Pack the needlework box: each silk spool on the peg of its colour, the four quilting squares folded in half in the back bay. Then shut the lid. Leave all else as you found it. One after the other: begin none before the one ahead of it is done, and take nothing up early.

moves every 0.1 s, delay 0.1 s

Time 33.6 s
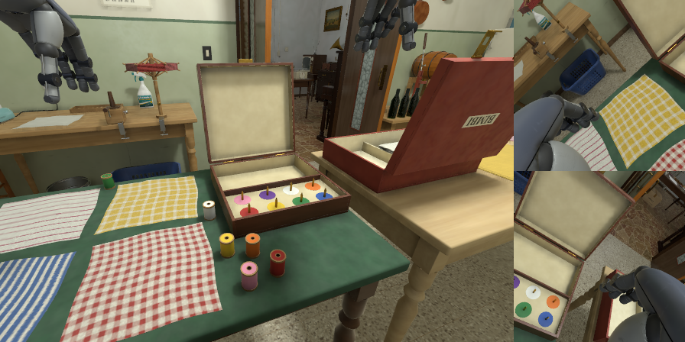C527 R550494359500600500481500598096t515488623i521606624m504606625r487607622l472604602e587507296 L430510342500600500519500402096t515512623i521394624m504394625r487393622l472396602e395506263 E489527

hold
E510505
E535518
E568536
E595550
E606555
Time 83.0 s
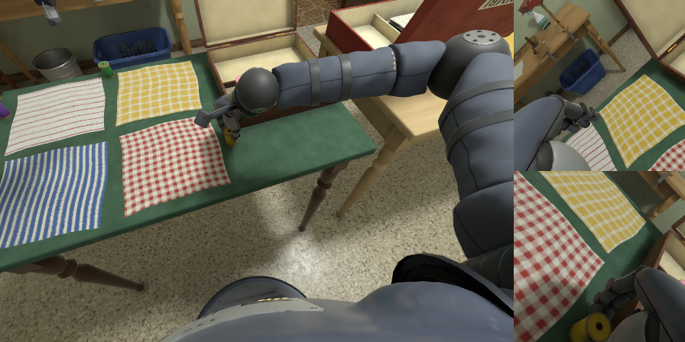C558 R481614352500600500444500583024t515528624i523567625m506566625r491540561l479539555e575551328 L429536347500600500521500402096t515512623i521394624m504394625r487393622l472396602e380510266 E488558

R500497500t501513497l500501498
R500493500r499501498
R500485500l500501499
R500477500
R500471500r500501499l500501499
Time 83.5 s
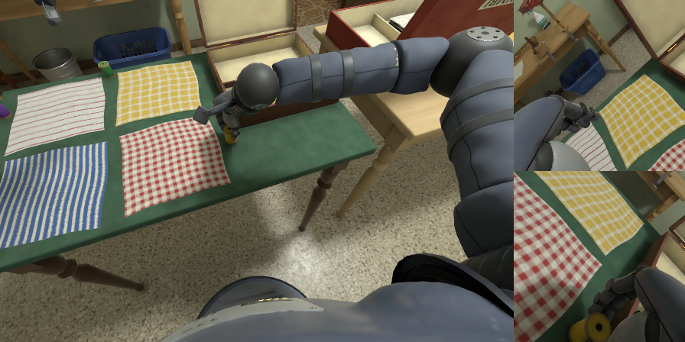C558 R481609352500600500444500583024t515528624i523567625m506566625r490541558l479540552e575548328 L429536347500600500521500402096t515512623i521394624m504394625r487393622l472396602e380510266 E488558

R500469500
R503470503
R508471508r500501499l500501499
R515476515500502500500
R522483523500504500500
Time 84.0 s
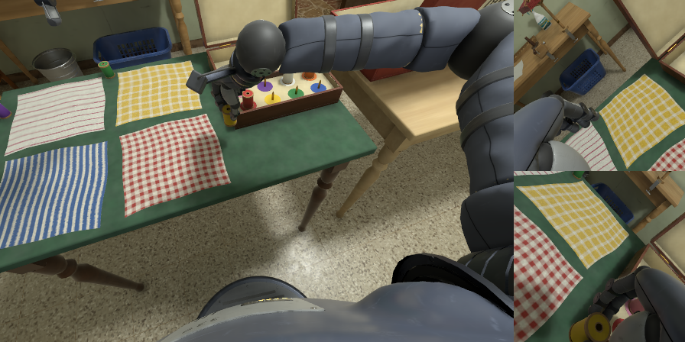C558 R483593354500600500444500583024t515528624i523567625m506566625r490542556l478542551e579540327 L429536347500600500521500402096t515512623i521394624m504394625r487393622l472396602e380510266 E488558

R527490529500505500500e517494493
R530496533500507500500e516496493
R531499534500508500500
R531500534500509500500
R530501532500508500500
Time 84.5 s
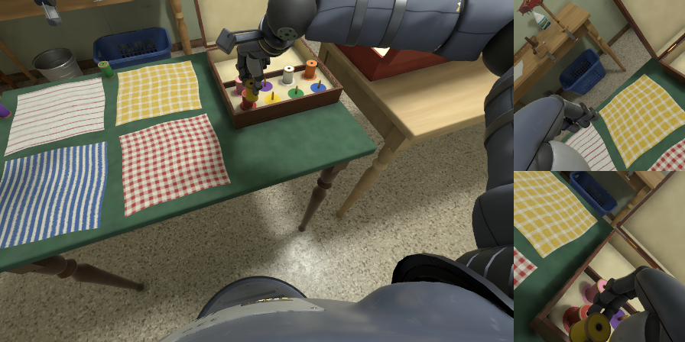C558 R499589371500600500455500589024t515528624i523567625m506566625r490542556l478542551e588539323 L429536347500600500521500402096t515512623i521394624m504394625r487393622l472396602e380510266 E488558

R526503528500506500500
R520505521500504500500
R513508513
R506510507
R502510502
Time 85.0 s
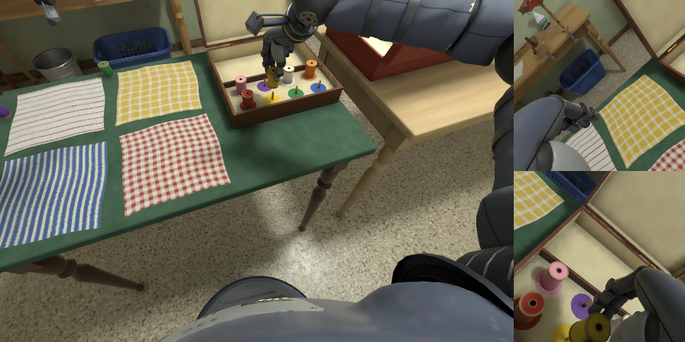C558 R510592383500600499462501593024t515528624i523567625m506566625r490542556l478542551e591541322 L429536347500600500521500402096t515512623i521394624m504394625r487393622l472396602e380510266 E488558

R500510500
R500509500
R500508500
R500508499
R499508499
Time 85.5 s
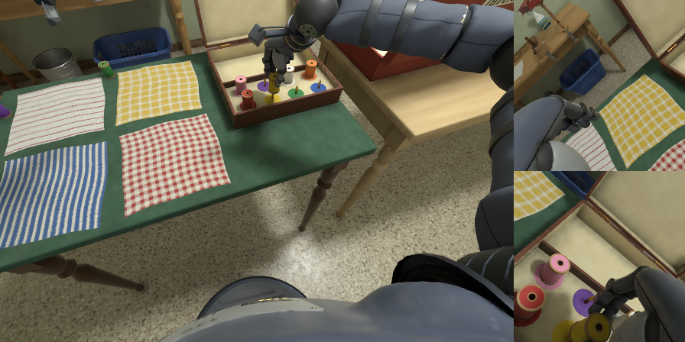C558 R510597383500600500462500593024t515528624i523567625m506566625r490542556l478542551e591544322 L429536347500600500521500402096t515512623i521394624m504394625r487393622l472396602e380510266 E488558

R500509500
R500510500
R500511500
R500509500
R500507500
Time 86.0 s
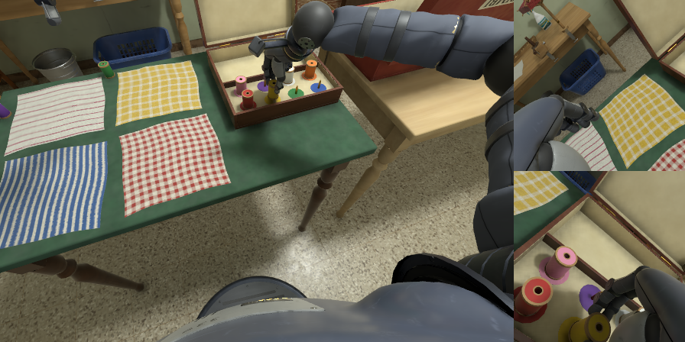C558 R510603383500600500462500593024t515528624i523567625m506566625r490542556l478542551e590546322 L429536347500600500521500402096t515512623i521394624m504394625r487393622l472396602e380510266 E488558

hold
R500501500
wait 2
Rt501507498i500497499m500497499
Rt500501500i500499500m500499500
Rt500498500i500501500m500501500
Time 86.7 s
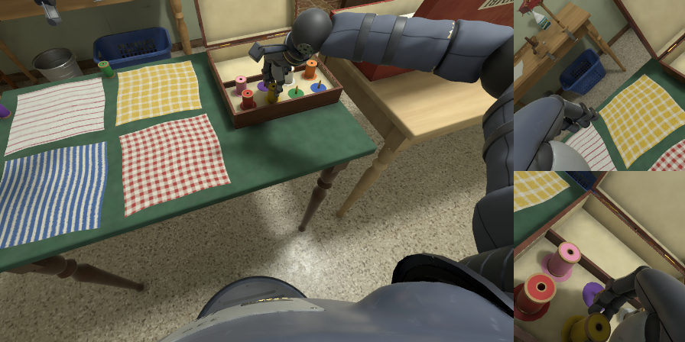C558 R510604383500600500462500593025t515527624i524567625m506567625r490542556l478542551e590547322 L429536347500600500521500402096t515512623i521394624m504394625r487393622l472396602e380510266 E488558

Rt500497500i500503500m500503500
Rt500497500i500504500m500504500
Rt500493500i500507500m500508500r500499502l500499501
Rt500493500r500497503l501498505
Ri500504500r500499506l500499504
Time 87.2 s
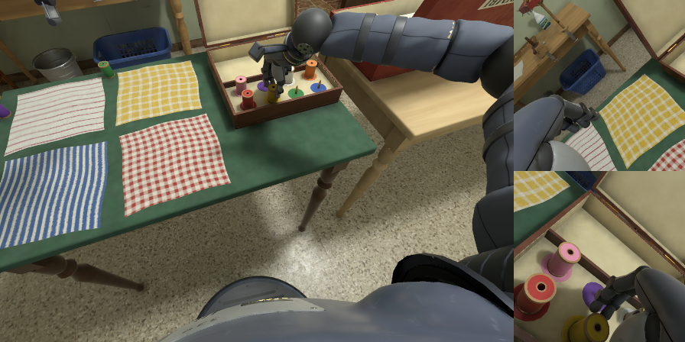C558 R510604383500600500462500593040t515520624i524574625m506575625r490541558l478541552e590547322 L429536347500600500521500402096t515512623i521394624m504394625r487393622l472396602e380510266 E488558

Rr500500504l501498504
Rr500500503l500499504
Rr500500502l501499504
Rr500500502l500500502
Rr500500502l500500502
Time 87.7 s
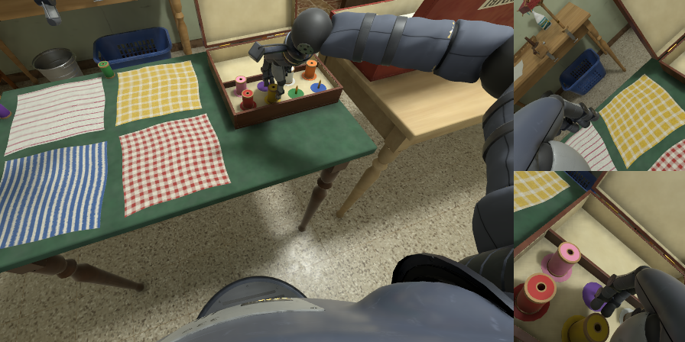C558 R510604383500600500462500593044t515517624i524576625m506576625r490540564l478539559e590547322 L429536347500600500521500402096t515512623i521394624m504394625r487393622l472396602e380510266 E488558

Rr500500502l500500501
Rr500500502
R500498499
R500496499
R500491500
R500485500
R502481498500501500500
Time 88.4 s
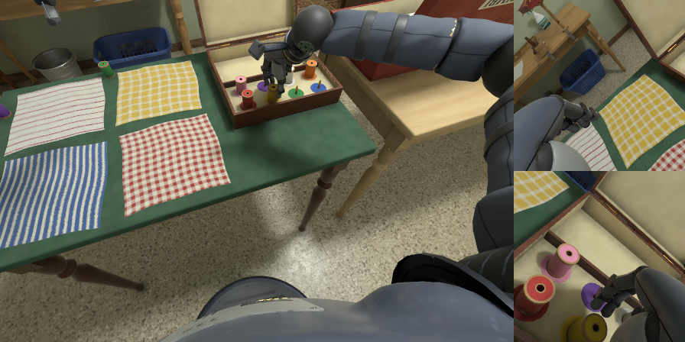C558 R510601383500600500462500593044t515517624i524576625m506576625r490540566l478539560e591545322 L429536347500600500521500402096t515512623i521394624m504394625r487393622l472396602e380510266 E488558

R507480495
R513479491500502500500
R522480485500504500500
R527481481500505500500
R531483479500505500500
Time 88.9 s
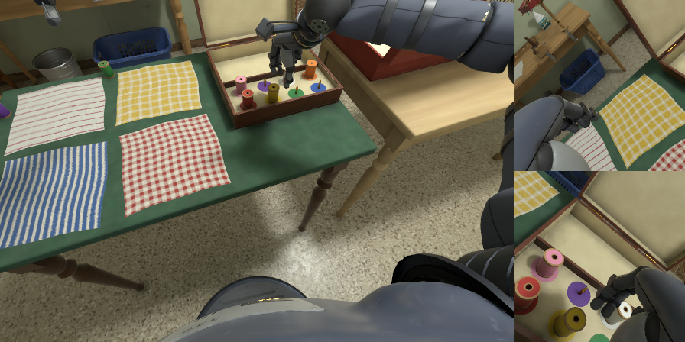C558 R517590378500600500467500594044t515517624i524576625m506576625r490540566l478539560e599541317 L429536347500600500521500402096t515512623i521394624m504394625r487393622l472396602e381510266 E488558

R532483477500505500500
R533483477499505500500e528492475
R533482477499505500500
R532483477499506499500
R532483477500506499500
